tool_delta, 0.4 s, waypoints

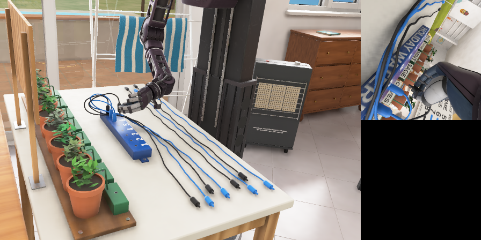R -158 451 1089, -94 25 -24, 24 -4 -97, 8, tips 13 29 104, 19 49 104, 5 49 104, -8 36 47, -19 35 43. Base. Camera 536, 4 40 92, 100 -9 0

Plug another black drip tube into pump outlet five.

R495523504500498500492t504524490i498488495m499491495r500500500l500500500 B500500500
